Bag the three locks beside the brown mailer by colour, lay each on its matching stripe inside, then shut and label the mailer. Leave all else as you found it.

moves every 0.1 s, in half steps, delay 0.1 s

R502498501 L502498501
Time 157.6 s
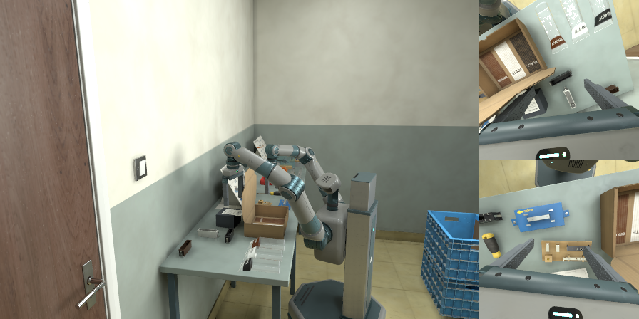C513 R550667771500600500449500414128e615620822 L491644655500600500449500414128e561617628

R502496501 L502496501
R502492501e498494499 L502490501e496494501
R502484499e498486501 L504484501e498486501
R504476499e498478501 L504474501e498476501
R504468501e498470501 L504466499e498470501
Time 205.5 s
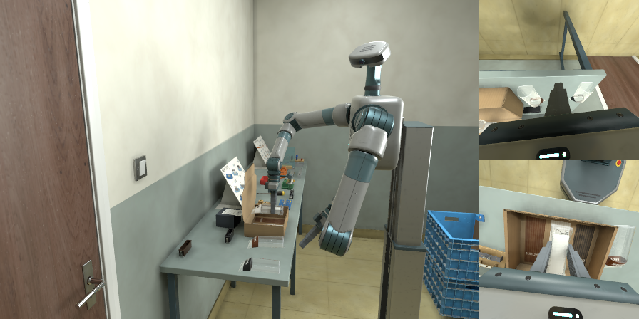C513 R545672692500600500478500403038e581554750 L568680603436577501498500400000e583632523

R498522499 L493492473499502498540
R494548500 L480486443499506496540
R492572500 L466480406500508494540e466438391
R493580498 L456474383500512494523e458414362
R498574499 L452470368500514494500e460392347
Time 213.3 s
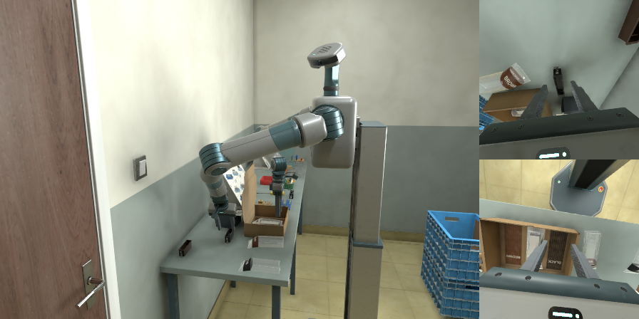C513 R549666668500600500478500402060e535573747 L482676645509587549402500518060e479564546

hold
L506526507500502500500
L510552514
L511568518
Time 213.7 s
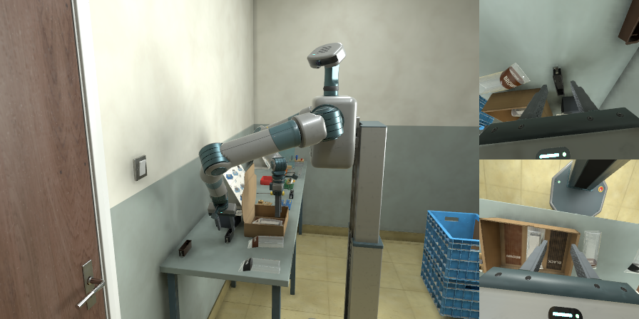C513 R549666668500600500478500402060e535573747 L482677646509587549402500519060e479565546

L509566516
L505556511
L504546507
L503530503
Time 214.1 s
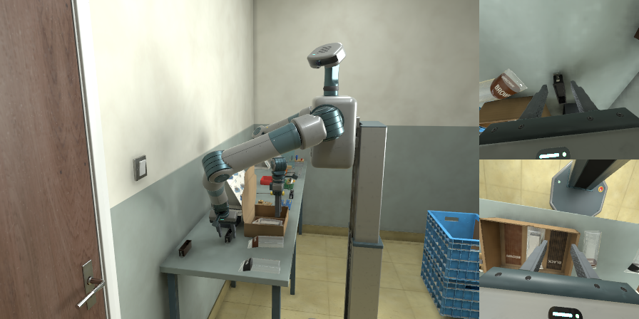C513 R549666668500600500478500402060e535573747 L483688649510587549402501520060e481573551

L504514501501500502460
L502504499501500502460
L502498499501500502460
L504498499500500500490
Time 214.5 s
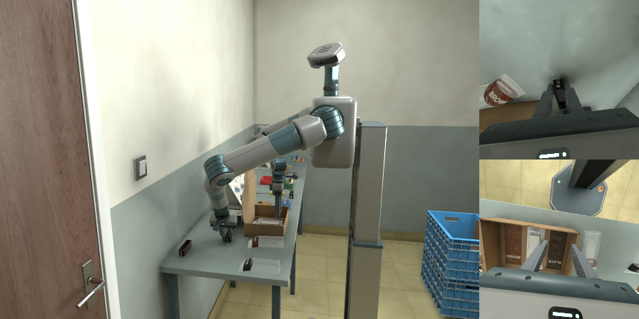C513 R549666668500600500478500402060e535573747 L483692649510586549402500520027e482577553

L502498499500500500490
L502498499500500500490
L502494499
L503468497
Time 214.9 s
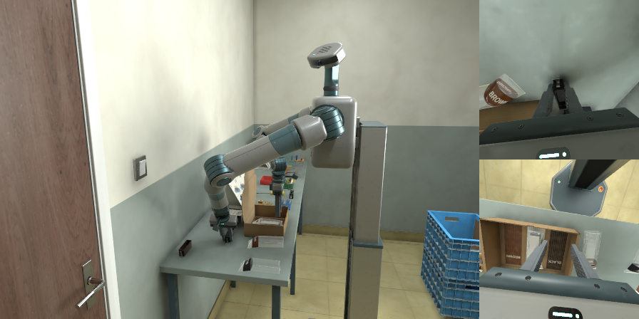C513 R549666668500600500478500402060e535573747 L483692649510586549402500520027e482577553

L502434493e483452484
L502402491
L508384490
L518368481500498500500
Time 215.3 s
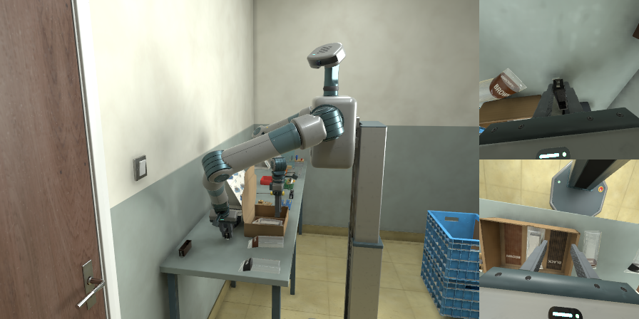C513 R549666668500600500478500402060e535573747 L483684649509586549402500519027e480571550

L527362464500492500500
L535388424502478499500
L543426383503462497500
L552464355504450499500
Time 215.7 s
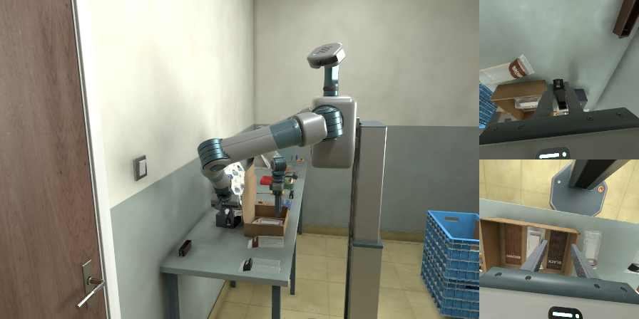C513 R549666668500600500478500402060e535573747 L486663643507587549401499515027e479559538

R500498492500500500525 L562488346506442498500
R494492469 L583506357504436501500
R482488441 L600518373505432503500e631600363
R470482406 L615528396505430503500e627606401
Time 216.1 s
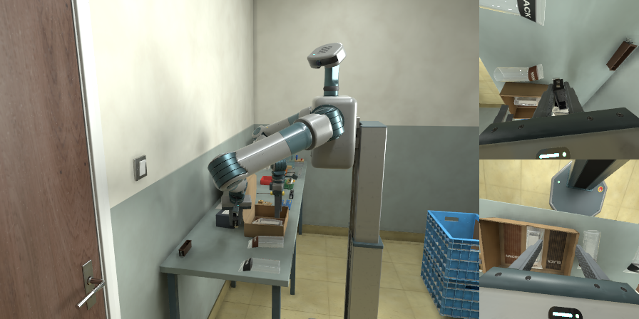C513 R549666667500600500478500402085e534573746 L495659620492586551401500485027e494568507

R461478386 L621532413505430505500e623610433
R457474373 L625534425505432503500e623616456
R456472369 L628534428505432505500e627618472
R457472365 L631534427504432505500e634616480
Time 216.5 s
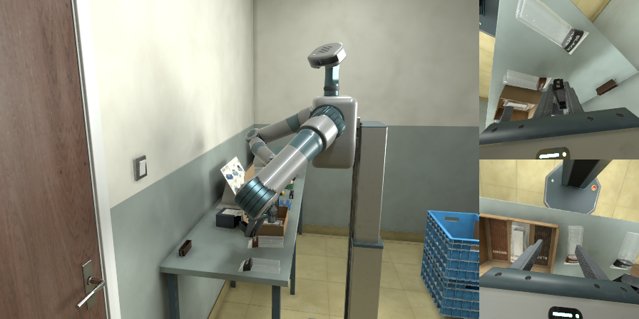C513 R543663650500600500478500402085e523576730 L514664603471584545415499448027e514586493

R456472361 L639536425504432505500e644610488
R454472355 L644538421503434503500e651598492
R452470353 L649538422503438503500e652584494
R452470353 L650536420503444503500e649566493
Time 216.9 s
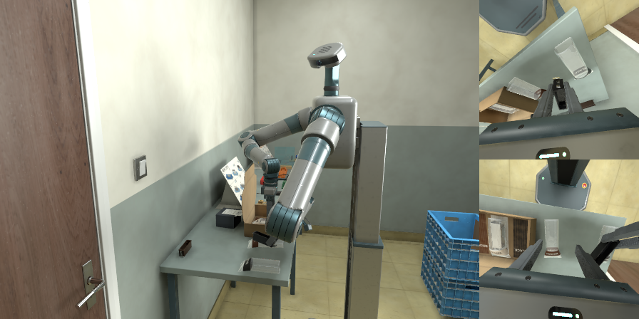C513 R535659627500600500478500402085e513576707 L535670591454583533441499419027e537604490

R452470353 L651534422503450503500e643548494
R452470355498498501500 L640542427500456500500e623534494
R453470357 L620556438498464494500e595522499
R458474375 L584570457497474488500e555514504
